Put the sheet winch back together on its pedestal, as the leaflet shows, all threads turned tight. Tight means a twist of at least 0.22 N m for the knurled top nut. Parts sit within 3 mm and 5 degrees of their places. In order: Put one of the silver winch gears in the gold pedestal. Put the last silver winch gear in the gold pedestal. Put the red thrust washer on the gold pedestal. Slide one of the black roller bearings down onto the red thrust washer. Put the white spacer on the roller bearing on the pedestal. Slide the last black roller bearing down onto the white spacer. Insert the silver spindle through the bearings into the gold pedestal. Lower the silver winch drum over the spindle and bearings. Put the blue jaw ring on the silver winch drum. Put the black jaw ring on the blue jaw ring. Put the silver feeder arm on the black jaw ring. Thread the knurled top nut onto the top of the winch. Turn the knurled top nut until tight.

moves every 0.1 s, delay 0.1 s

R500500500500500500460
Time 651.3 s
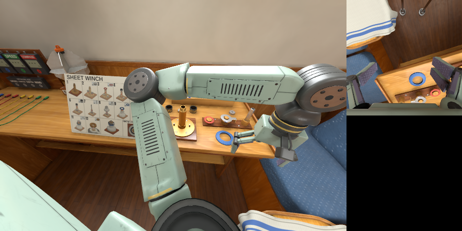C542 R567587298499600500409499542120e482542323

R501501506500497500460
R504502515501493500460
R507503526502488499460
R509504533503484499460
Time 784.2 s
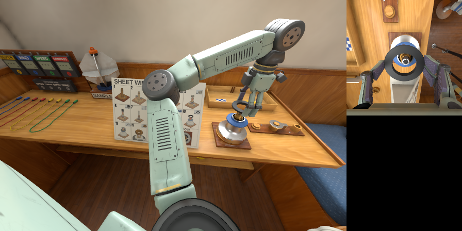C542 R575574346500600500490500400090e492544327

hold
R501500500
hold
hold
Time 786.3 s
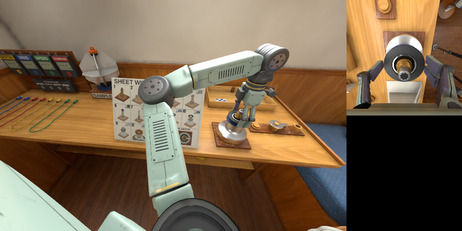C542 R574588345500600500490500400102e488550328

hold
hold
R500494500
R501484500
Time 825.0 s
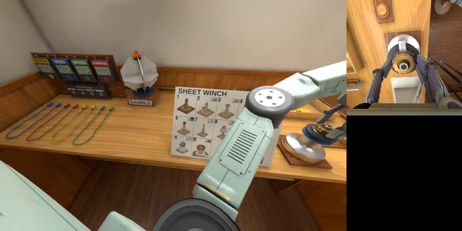C542 R646580323500600500500500400061e562549311

R500500500500448500500
R500500500500448500500
R500500500500447500500
R500500500500448500500
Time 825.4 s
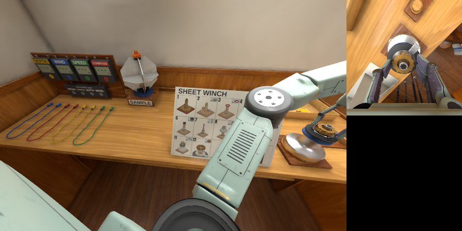C542 R646580323500600500562500421061e562549311

R500500500500448500500
R500500500500447500500
R500500500500447500500
R500500500500451500500
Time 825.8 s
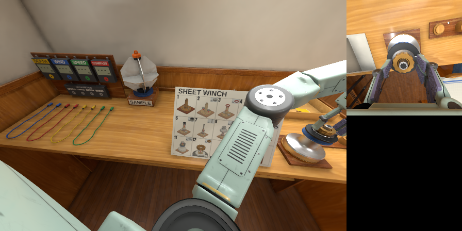C542 R646580323500600500599500486061e562548311

R500500500499469500500
hold
R500500500500498500500
R500500500
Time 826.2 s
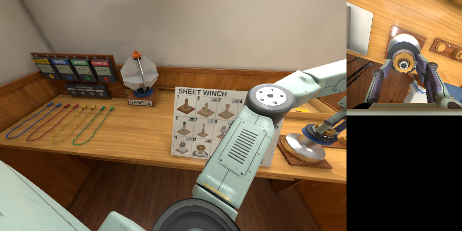C542 R646580323500600500597500523061e561548311

hold
R500500501500500500477
hold
hold
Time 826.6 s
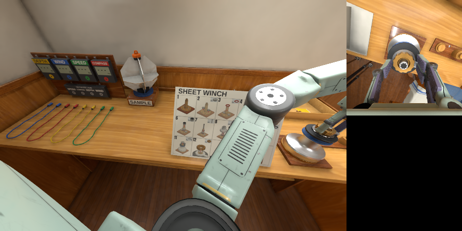C542 R646580323500600500597500523059e561548311

hold
hold
hold
hold
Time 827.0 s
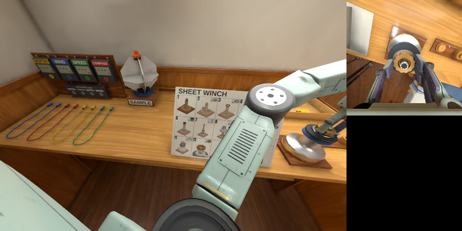C542 R646580323500600500597500523051e561548311

hold
R501501500500504500500
R501501500500522500500
R501501500500541500500
